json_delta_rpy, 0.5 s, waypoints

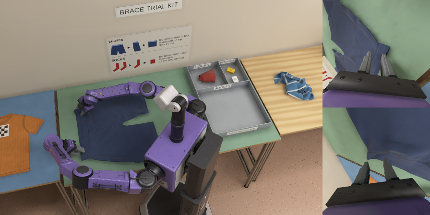R 740 -14 65, 48 13 -87, -85 33 -42, 40. L 551 213 60, -35 -47 -81, 49 65 -59, 28. Base. Camera -343 785 1770, 32 -51 -80, -84 -54 1

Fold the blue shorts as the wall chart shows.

{"right": {"position": {"x": -9.0, "y": -15.3, "z": 38.0}, "rotation": {"roll": -5.0, "pitch": 0.3, "yaw": 8.4}}, "left": {"position": {"x": 8.2, "y": 4.8, "z": 28.4}, "rotation": {"roll": 0.0, "pitch": -1.6, "yaw": -1.1}, "grip": 0.33}}
